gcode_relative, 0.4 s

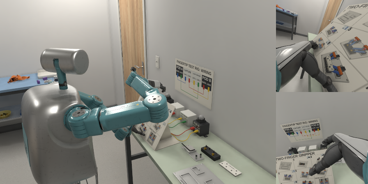R 549 -29 387, 38 66 -64, 87 -50 0, 96, tips 15 -13 123, 21 105 124, 4 106 126. L 565 165 28, 88 -8 -47, -9 -100 0, 96, tips 15 37 106, 21 -129 107, 4 -131 108. Base. Camera -172 -1079 849, 48 81 -35, 85 -52 -4

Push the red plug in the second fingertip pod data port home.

T2 G91 G1 X40.4 Y-5.2 Z0.4
